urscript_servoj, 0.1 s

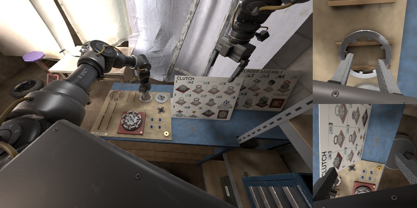R joints 134 -5 -139 73 -49 56 -145, 591 -66 402, 0 0 -100, -71 -70 0, 110. L joints 89 28 -124 65 -58 13 45, 615 345 49, 0 0 -100, 100 7 0, 44. Torso joints 782. Base. Head 24 52. Camera 119 31 671, 56 25 -79, 41 -91 0
servoj([2.3414, -0.0955, -2.4269, 1.2786, -0.8591, 0.9840, -2.5261]) # right
rq_move(0) # right
servoj([1.5551, 0.4902, -2.1596, 1.1269, -1.0166, 0.2317, 0.7807]) # left
rq_move(154) # left
set_torso([0.782])
set_base([0.000, 0.000, 0.0000])
set_head([0.4183, 0.9072])

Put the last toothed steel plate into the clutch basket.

servoj([2.3420, -0.0947, -2.4260, 1.2803, -0.8594, 0.9832, -2.5254]) # right
servoj([1.5201, 0.4797, -2.1612, 1.0934, -0.9933, 0.2252, 0.7700]) # left
set_base([0.000, 0.000, 0.0002])
